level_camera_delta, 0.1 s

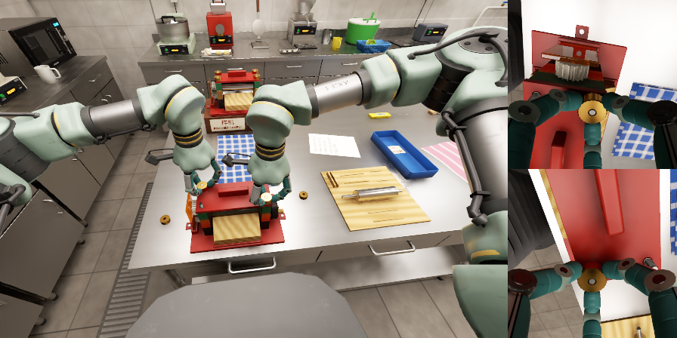R 32 416 317, 0 100 0, 60 0 80, 24, tips 0 -20 146, 17 9 146, -17 10 146. L -140 416 356, 0 100 0, -73 0 69, 24, tips 0 19 146, 17 -10 146, -18 -10 146. Base. Head -7 45. Camera 571, 0 71 71, 100 0 0

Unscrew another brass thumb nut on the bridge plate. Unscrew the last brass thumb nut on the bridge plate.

R501499500500428500485t500510495i485492493m515492492 L500499499500428500485t500489495i486508493m514509493 B500500500
